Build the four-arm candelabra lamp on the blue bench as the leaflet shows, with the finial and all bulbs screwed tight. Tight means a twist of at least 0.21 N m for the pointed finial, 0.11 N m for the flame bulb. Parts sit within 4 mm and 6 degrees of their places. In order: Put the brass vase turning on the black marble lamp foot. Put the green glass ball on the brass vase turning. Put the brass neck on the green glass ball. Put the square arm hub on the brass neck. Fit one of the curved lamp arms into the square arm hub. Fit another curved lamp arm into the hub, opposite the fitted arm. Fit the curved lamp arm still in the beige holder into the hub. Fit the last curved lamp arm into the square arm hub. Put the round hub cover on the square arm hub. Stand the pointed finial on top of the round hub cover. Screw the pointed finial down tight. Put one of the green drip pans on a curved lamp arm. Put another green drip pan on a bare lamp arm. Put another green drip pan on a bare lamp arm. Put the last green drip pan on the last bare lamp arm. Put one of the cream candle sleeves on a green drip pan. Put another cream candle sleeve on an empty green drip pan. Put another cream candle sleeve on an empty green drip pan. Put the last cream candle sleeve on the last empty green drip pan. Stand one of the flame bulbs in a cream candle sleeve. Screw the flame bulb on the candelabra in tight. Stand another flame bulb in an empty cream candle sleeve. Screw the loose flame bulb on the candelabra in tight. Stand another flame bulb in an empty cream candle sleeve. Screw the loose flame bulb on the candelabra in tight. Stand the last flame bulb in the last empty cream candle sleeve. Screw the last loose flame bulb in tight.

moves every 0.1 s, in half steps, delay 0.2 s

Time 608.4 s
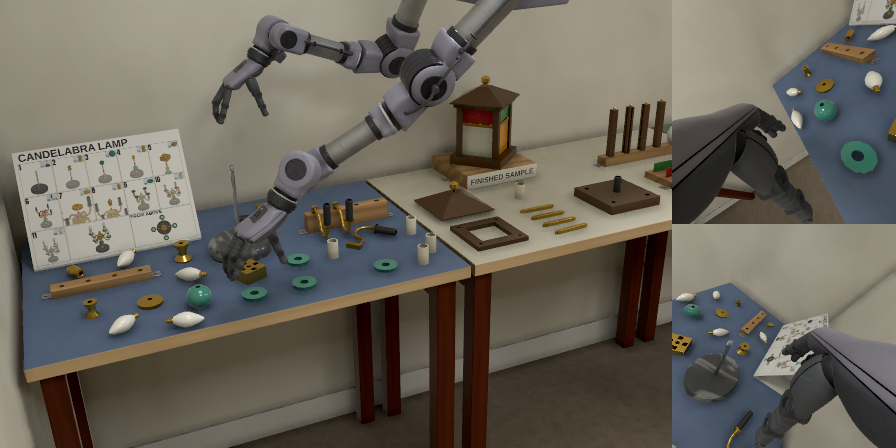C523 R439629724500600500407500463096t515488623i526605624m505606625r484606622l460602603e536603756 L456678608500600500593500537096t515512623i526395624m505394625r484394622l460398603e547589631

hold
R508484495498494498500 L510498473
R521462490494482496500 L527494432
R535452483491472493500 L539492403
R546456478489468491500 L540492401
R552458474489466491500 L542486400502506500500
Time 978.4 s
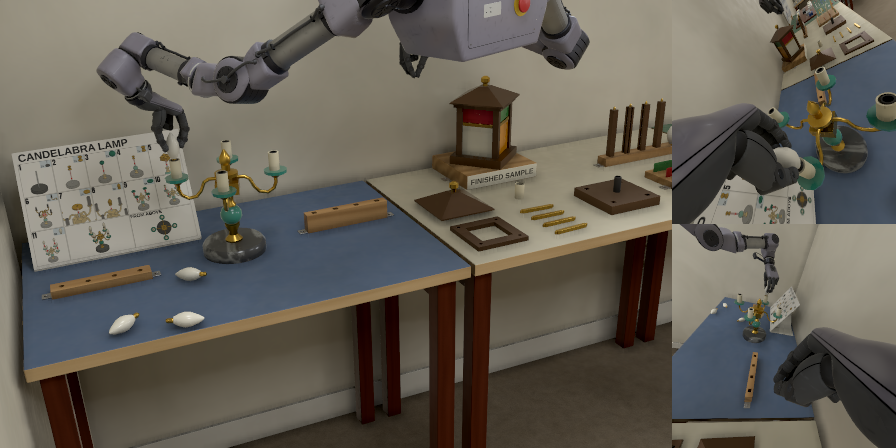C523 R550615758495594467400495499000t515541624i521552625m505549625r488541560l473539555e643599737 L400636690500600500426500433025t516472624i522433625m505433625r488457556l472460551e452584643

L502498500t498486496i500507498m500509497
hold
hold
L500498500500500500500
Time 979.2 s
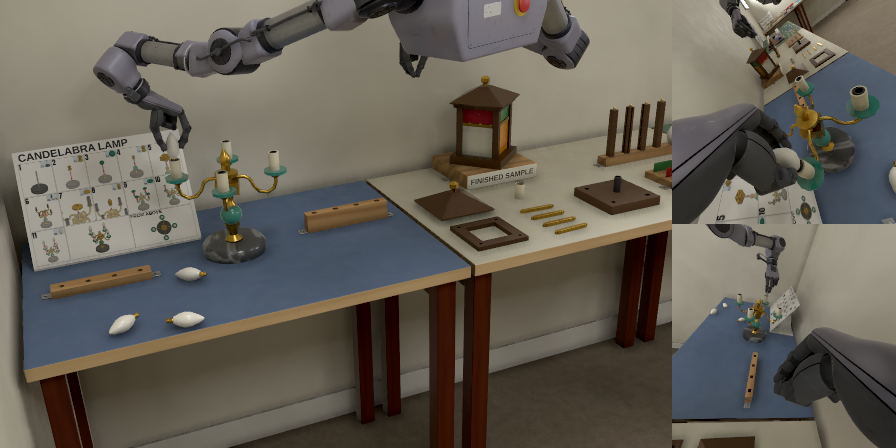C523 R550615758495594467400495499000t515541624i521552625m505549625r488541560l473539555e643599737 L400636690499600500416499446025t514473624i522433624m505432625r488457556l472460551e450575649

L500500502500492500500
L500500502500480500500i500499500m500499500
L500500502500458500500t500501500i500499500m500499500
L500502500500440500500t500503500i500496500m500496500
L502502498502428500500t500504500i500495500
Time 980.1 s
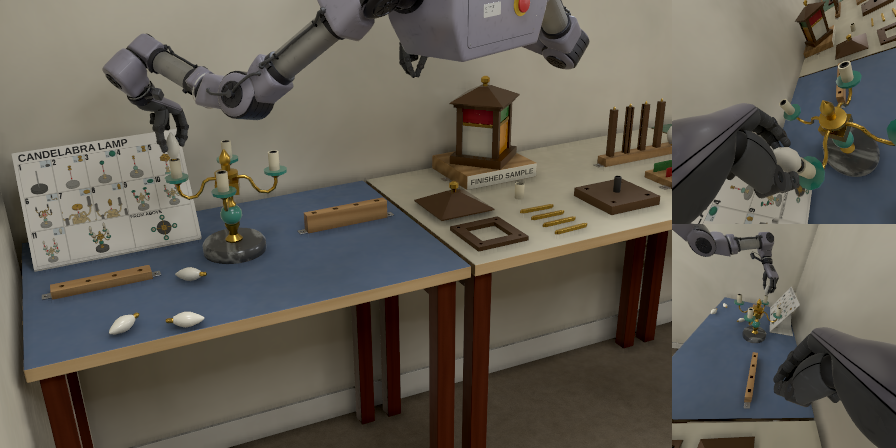C523 R550615758495594467400495499000t515541624i521552625m505549625r488541560l473539555e643599737 L400636690499600499468499405037t514479624i523427625m505427625r488458556l472460551e459601627

L500500502502396502500r500501505l500501504
L498500502502396502500r500500504l500501504
L498500502502396502500l500501503
L498500502500396502500l500501502
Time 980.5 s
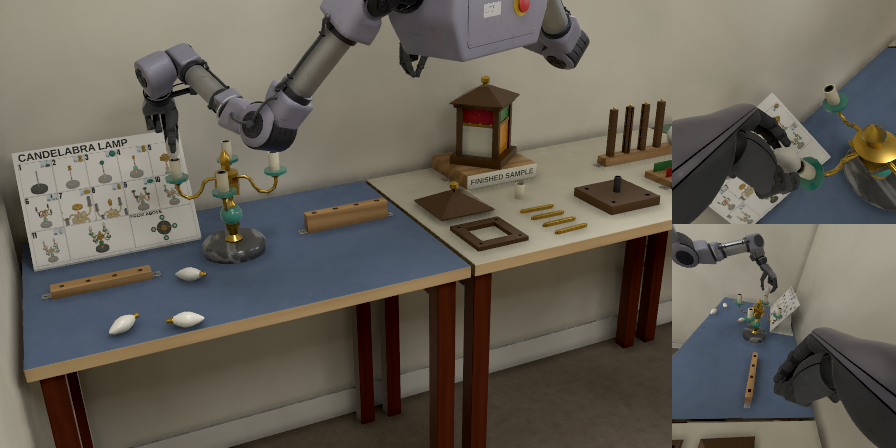C523 R550615758495594467400495499000t515541624i521552625m505549625r488541560l473539555e643599737 L400636690500600499541499409038t515479624i523427626m505427625r489460564l473461557e472612622

L498502502498398502500
L498502502498398500500
L498500500498398500500
L500500500498396502500
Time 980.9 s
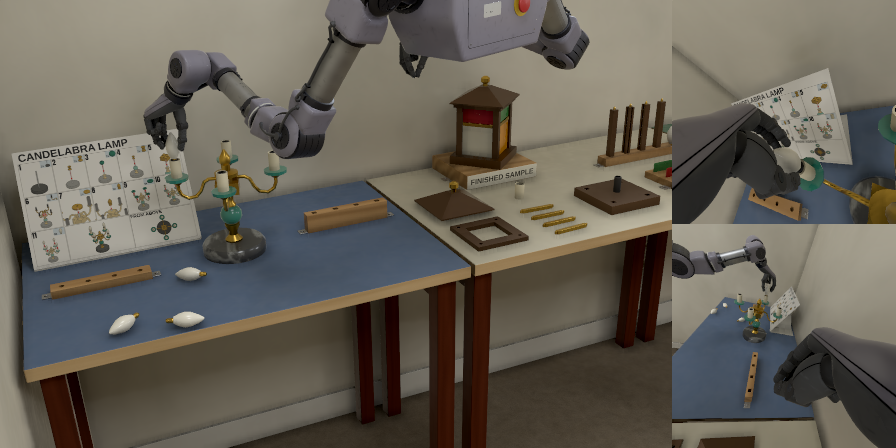C523 R550615758495594467400495499000t515541624i521552625m505549625r488541560l473539555e643599737 L400636691500600501592500460038t515479624i523427626m505427625r489460566l473462559e483616635

L498500502496396502500
L498500502496396500500
L498498502498396500500
L500498500498414500500
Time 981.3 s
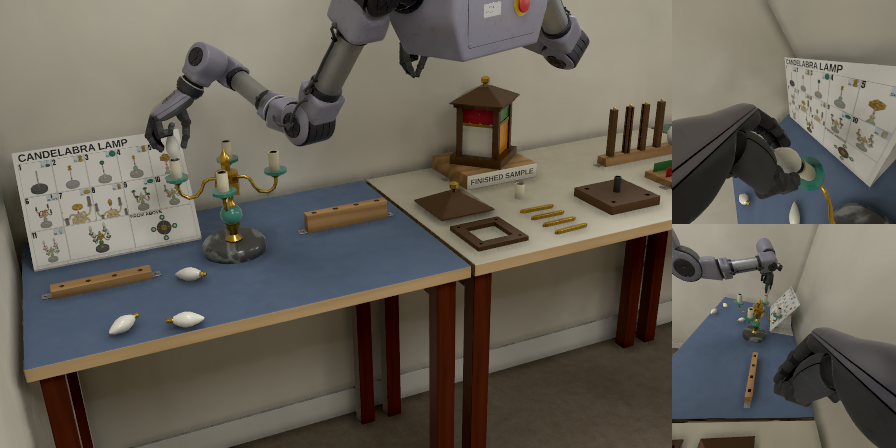C523 R551615758495594467400495499000t515541624i521552625m505549625r488541560l473539555e643599737 L400636690500600501594499534038t515480624i523427626m505427625r489460566l473463559e484609651

L500498500496450500500
hold
L502500500498498500500
hold
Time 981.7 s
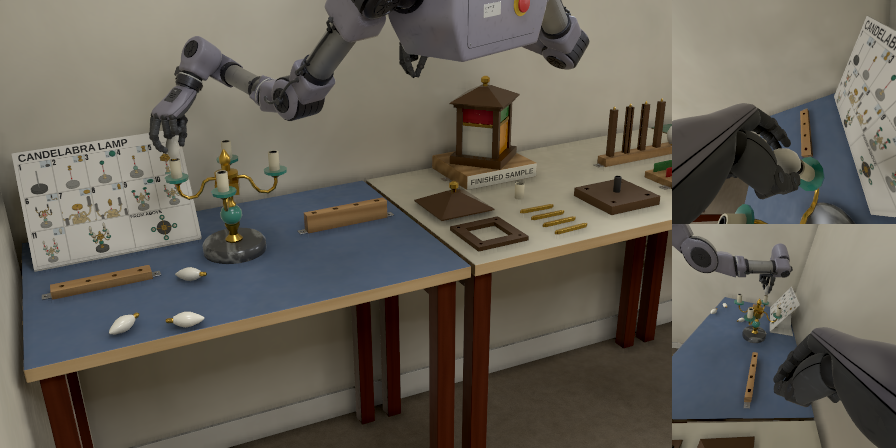C523 R550615758495594467400495499000t515541624i521552625m505549625r488541560l473539555e643599737 L399636690499600500567500575038t515480624i523427626m505427625r489460566l473463559e479602659

hold
L498500500t500497500i500504500m500503500
Lt500495500i499506500m500505500
L498500500500502500500i499506500
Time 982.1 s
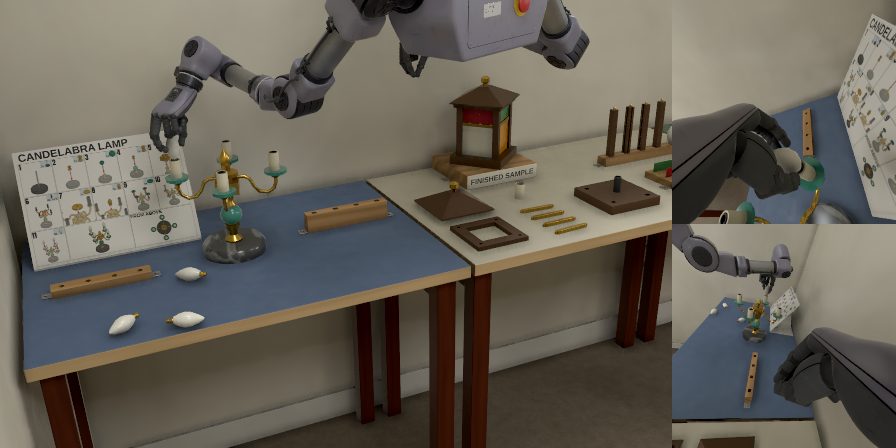C523 R550615758495594467400495499000t515541624i521552625m505549625r488541560l473539555e643599737 L400636690499600500567501575037t515479624i523428626m505427625r489460566l473463559e480601659

Lt500496500i499506500m500505500
L500500500500504500500t500501500m500505500
L500500500500506500500t501494499i500504499m500502499
L502500500500514500500t501486497i500506498m500504498r500500497l500500498
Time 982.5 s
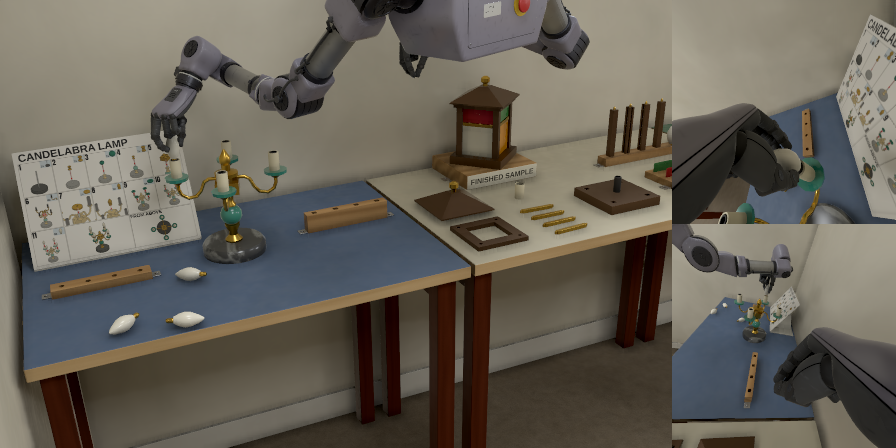C523 R550615758495594467400495499000t515541624i521552625m505549625r488541560l473539555e643599737 L399636691499600500568501574028t515476625i522434626m505433625r489460566l473463559e480602659

L502500502500528500500t502480495i499509497m500506497
L502502500500560498500r500500497l500500497
L500502500500590498500t501481495i499512497m500509497r500500497
L502500500500604500500t501480494i499513496l500500498
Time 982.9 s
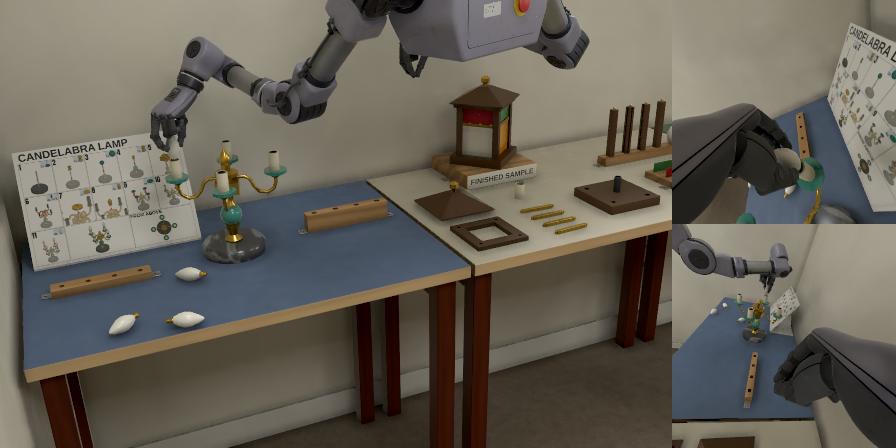C523 R550615758495594467400495499000t515541624i521552625m505549625r488541560l473539555e643599737 L400636691500600500583500556025t515474624i522434626m505433625r489460563l473462557e482606655

L502500498500608500500t501479494m500510497r500500497l500500498
L502502498500608500500m500509497r500499497l500500498
L502502498502606500500l500499498
L502500498502606500500
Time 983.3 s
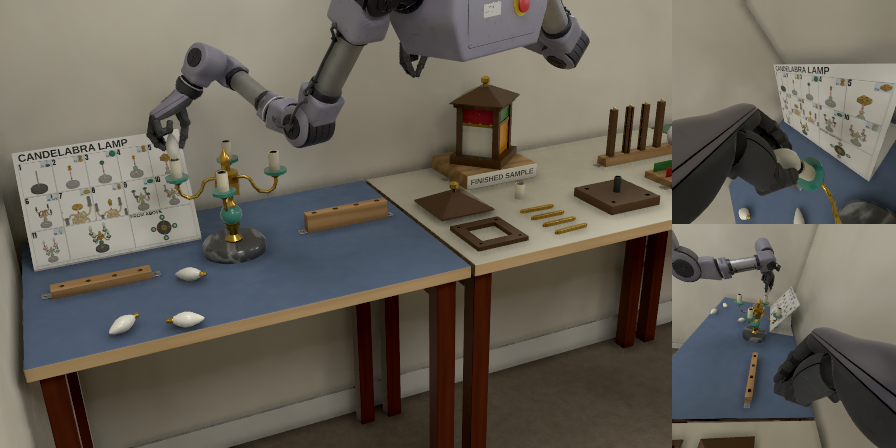C523 R550615758495594467400495500000t515541624i521552625m505549625r488541560l473539555e643599737 L400636691500600499599500483024t515474624i522435625m505434625r489460559l473462555e484615640

L500500496500608500500r500499498l500499498
L500502496500610498500
L500502496502606498500
L500500496502606498500r500499499l500499499
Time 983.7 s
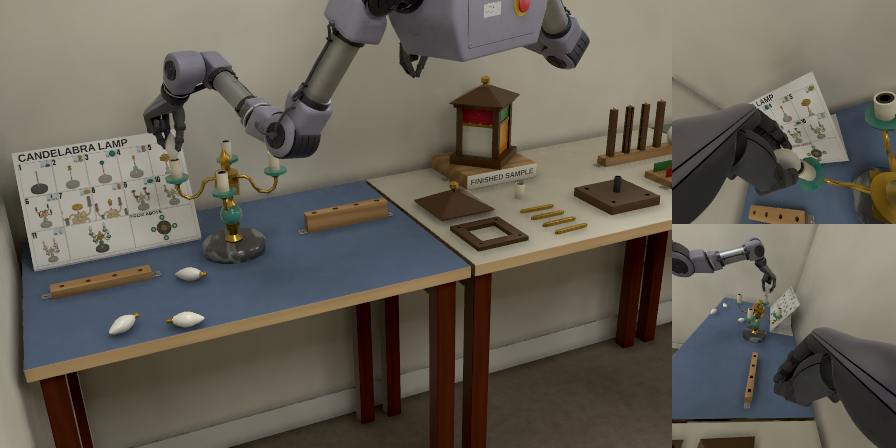C523 R550615758495594467400495500000t515541624i521552625m505549625r488541560l473539555e643599737 L400636691499600499558499419024t515474624i522435625m505434625r488458557l473461552e474613624

L500500496500600498500
L498500498500576498500
L500500498502546498500
L500500498502522498500t497479493l500499499
